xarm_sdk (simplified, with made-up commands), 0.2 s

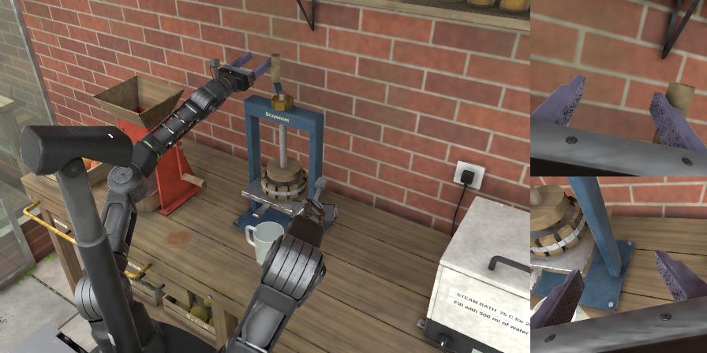R 636 -64 1120, 76 32 -57, 39 -92 1, 87. L 877 305 1416, 98 -8 17, -9 -100 0, 79. Camera -348 -608 2038, 65 48 -58, 57 -82 -4
right.set_servo_cartesian([635.7, -64.3, 1120.0, 179.5, -55.3, 23.2])
right.set_gripper_position(671)
left.set_servo_cartesian([876.8, 304.8, 1416.2, -1.2, -80.0, 176.3])
left.set_gripper_position(612)

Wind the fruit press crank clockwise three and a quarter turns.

right.set_servo_cartesian([635.7, -63.0, 1119.9, 179.6, -55.4, 23.1])
left.set_servo_cartesian([893.3, 277.4, 1416.8, -0.9, -80.1, 174.0])
